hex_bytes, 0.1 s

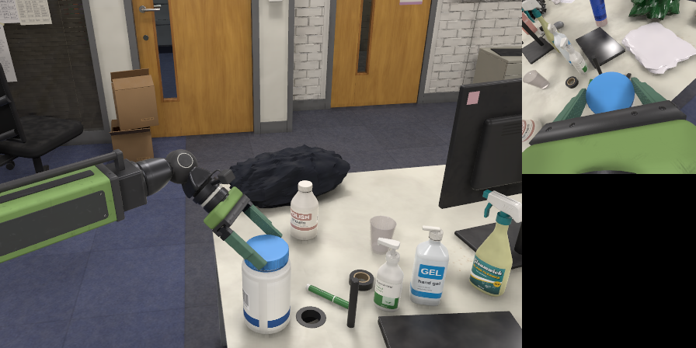R 7 632 862, 72 64 -26, -34 -1 -94, 95. Camera 837, -1 46 89, 100 1 0

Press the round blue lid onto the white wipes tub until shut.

80A8037E88097FF8093A3
